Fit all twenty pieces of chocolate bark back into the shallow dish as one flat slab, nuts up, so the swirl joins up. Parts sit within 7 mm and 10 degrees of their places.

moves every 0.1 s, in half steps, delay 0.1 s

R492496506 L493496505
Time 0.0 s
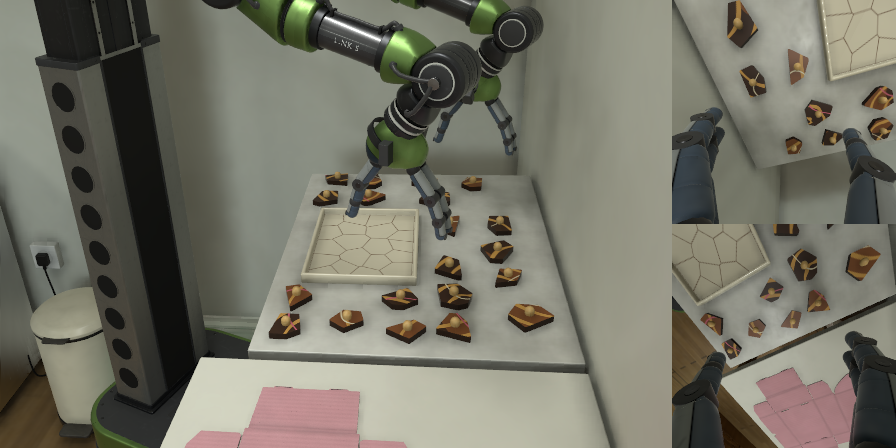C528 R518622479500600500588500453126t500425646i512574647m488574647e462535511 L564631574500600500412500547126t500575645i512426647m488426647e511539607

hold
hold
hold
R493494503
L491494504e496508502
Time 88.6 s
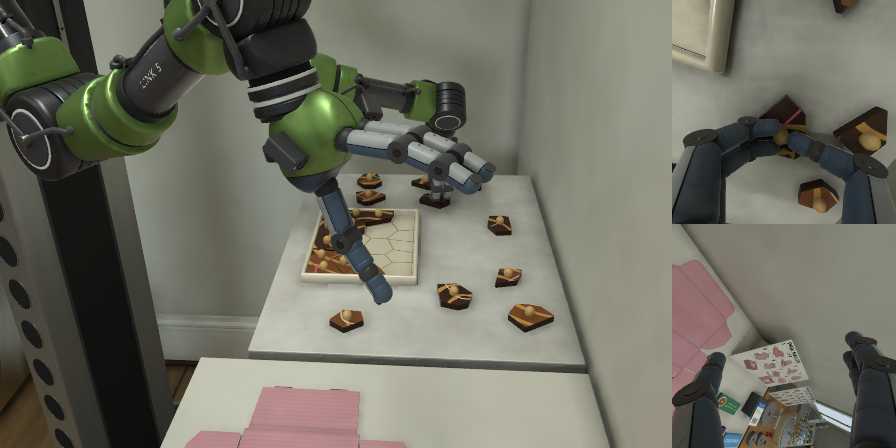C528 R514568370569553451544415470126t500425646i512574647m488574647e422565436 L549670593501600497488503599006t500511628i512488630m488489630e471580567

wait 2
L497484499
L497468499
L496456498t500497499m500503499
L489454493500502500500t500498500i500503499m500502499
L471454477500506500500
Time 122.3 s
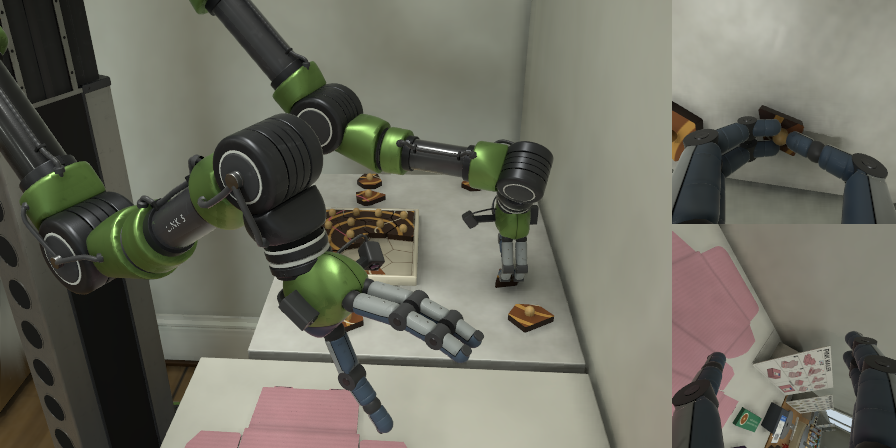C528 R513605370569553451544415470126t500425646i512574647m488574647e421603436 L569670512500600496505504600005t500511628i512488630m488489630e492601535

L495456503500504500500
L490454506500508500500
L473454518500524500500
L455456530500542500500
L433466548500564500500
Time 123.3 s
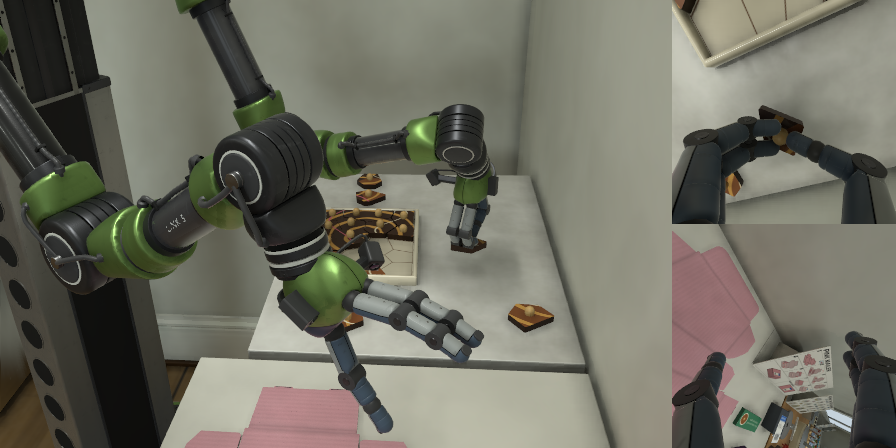C528 R513605370569553451544415470126t500425646i512574647m488574647e421603436 L550659526498600497566504575005t500511628i512488630m488489630e460621551

L400498571500598500500
L402498570500596500500
L413502561500584500500
L430506551500570500500
L453512534500548500500
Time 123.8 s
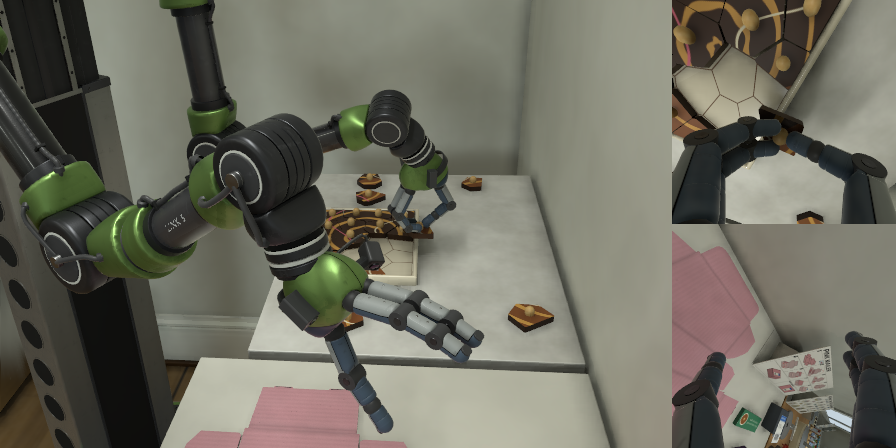C528 R513605370569553451544415470126t500425646i512574647m488574647e421603436 L532659538496600499597504523005t500511628i512488630m488489630e437624562

L471516521500528500500
L485514511
L493508504500504500500
L497502502500502500500
hold
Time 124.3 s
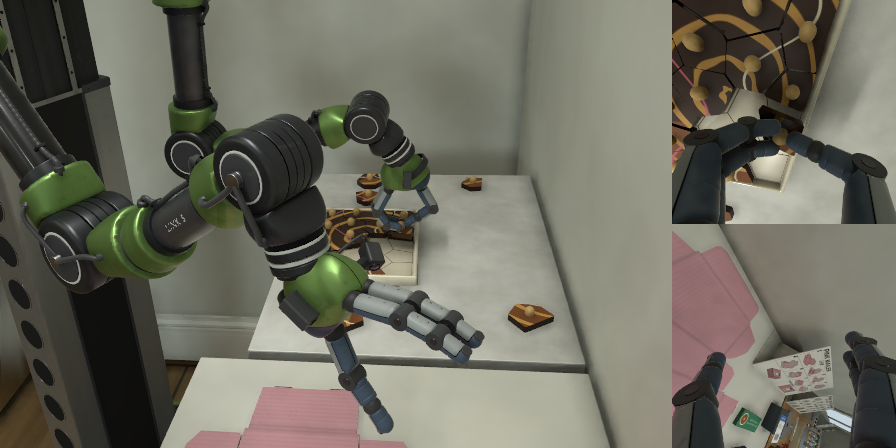C528 R514605369569553451544415470126t500425646i512574647m488574647e422603436 L526661543496600500600504501005t500511628i512488630m488489630e428624564

hold
hold
L499510503
L499522503501498497500
L499528503
L499526503
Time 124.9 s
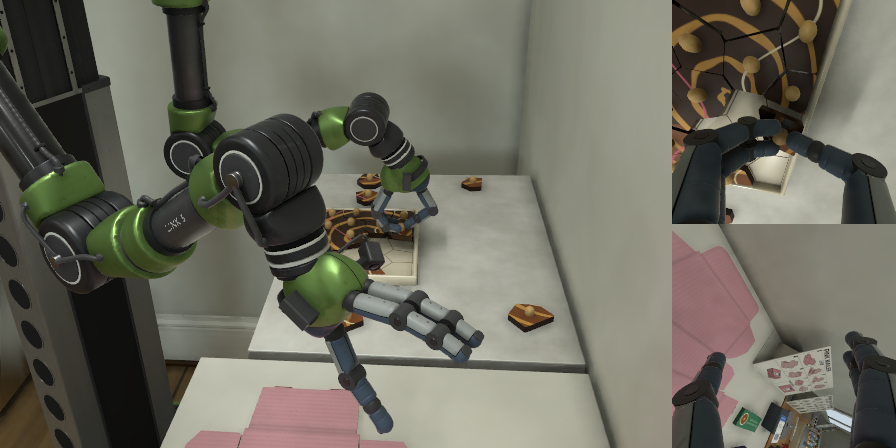C528 R514605370569553451544415470126t500425646i512574647m488574647e422603436 L526663543496600500600504501005t500511628i512488630m488489630e428624564

L501522502t500497500i500505498m500504498
L501518502
L501512502
L501508502
hold
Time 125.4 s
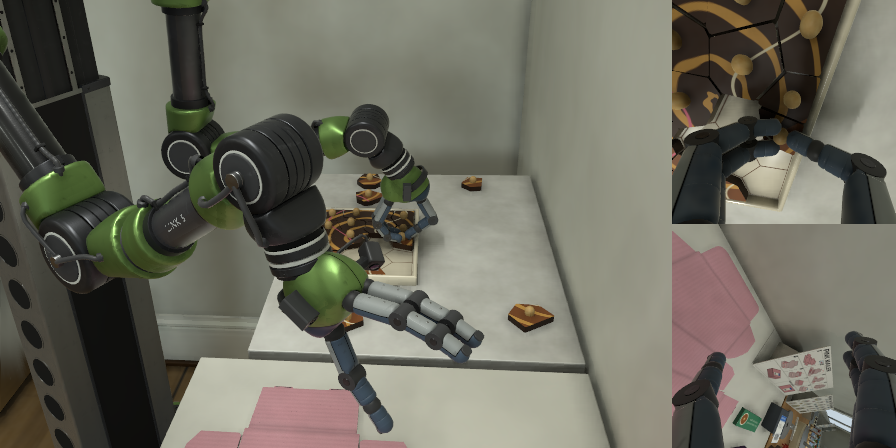C528 R513605370569553451544415470126t500425646i512574647m488574647e422603436 L526668543497600500600503501005t500511629i512489631m488489630e427624565

hold
hold
Lt500498499i500503499m500503499
L499498503t500500501i500501500m500501500
Lt500502500i500498500m500498500
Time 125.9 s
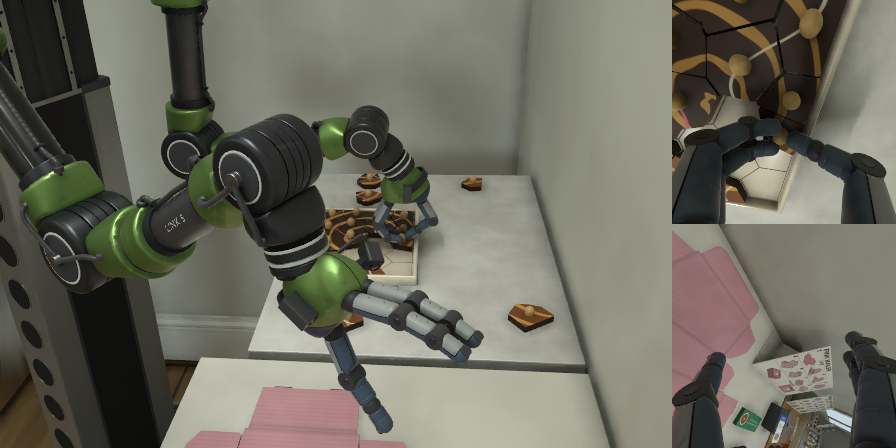C528 R513605370569553451544415470126t500425646i512574647m488574647e422603436 L526668543498600500600502501005t500511629i512488631m488489631e427624565

L498496501t500503500i500497500m500497500
L498482501t500503500
L500466500t500502500i500498500m500498500
L502454496m500499500
L509454488500498500500t500504500i500497500m500497500
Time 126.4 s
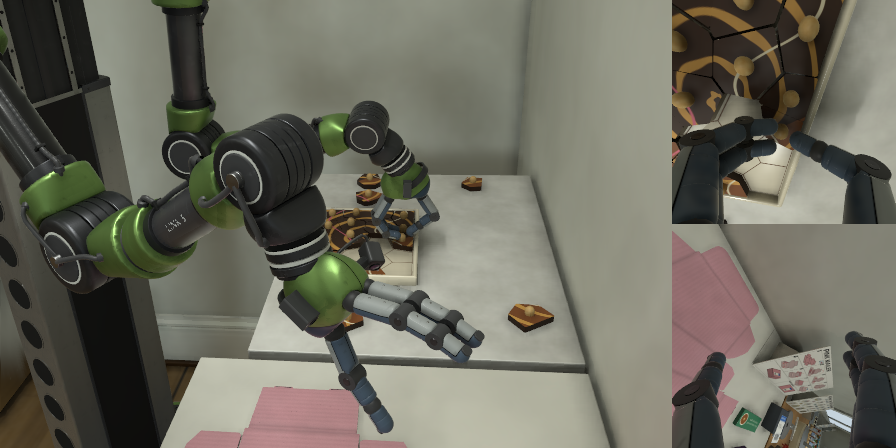C528 R514605370569553451544415470126t500425646i512574647m488574647e422603436 L526664543498600500600502501012t500514629i512485631m488486631e428624564

L527466459500492500500t500505500i500496499m500496499
L550480427501484502500
L575490397500478500500m500498500
L588496380498474501500
L594498370498472501500
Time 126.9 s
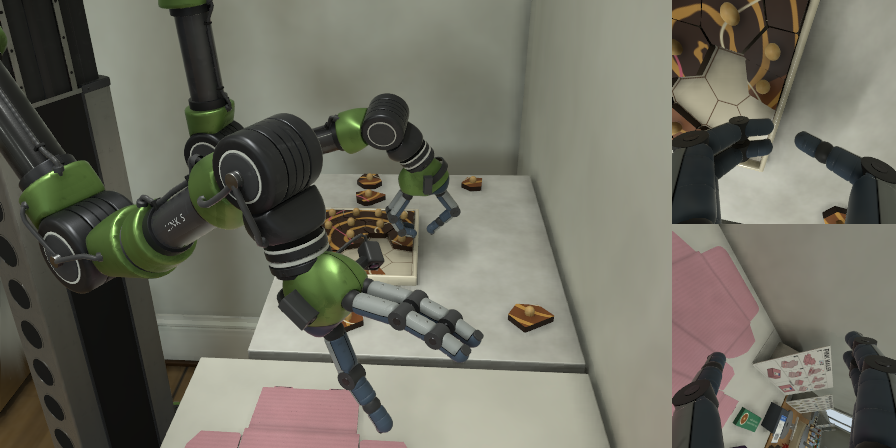C528 R513605370569553451544415470126t500425646i512574647m488574647e422603436 L535660531497600500599503510020t500519629i512482630m488482630e439624561

L595498367500472500500
L596496366500472500500
L595496367499472498500
L595496367499472498500
L591496369499472498500
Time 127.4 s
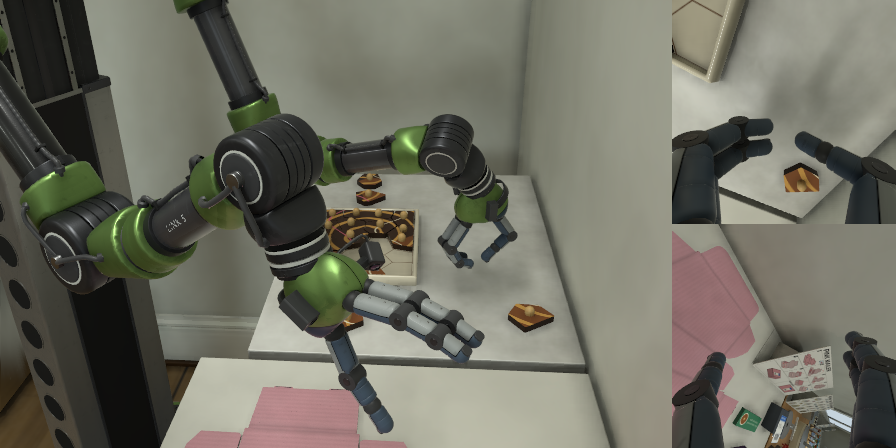C528 R514605370569553450544415470126t500425646i512574647m488574647e421603436 L558660501496600499595504532021t500519629i512481630m488482630e470615541

L583498383499476498500
L567502404499480498500
L545510437499486498500
L525514463
L510512485
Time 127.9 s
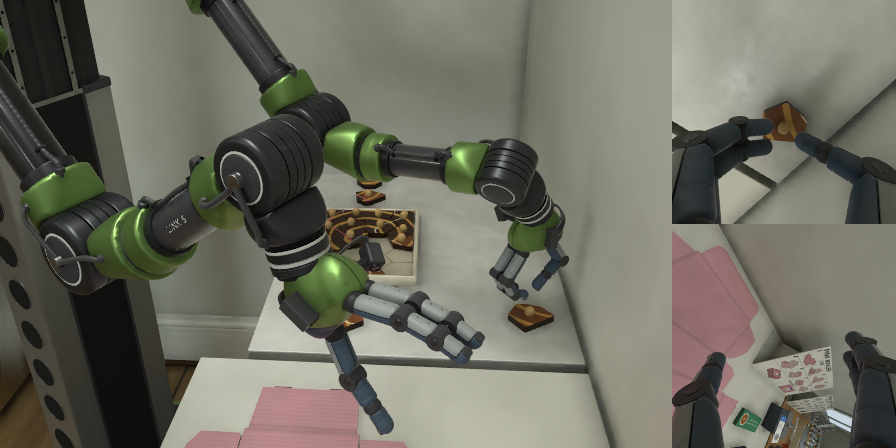C528 R514605369569553451544415470126t500425646i512574647m488574647e421603436 L571661483496600499590504544021t500519629i512481630m488482630e486602527

hold
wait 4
L499498503
hold
hold
L499518503
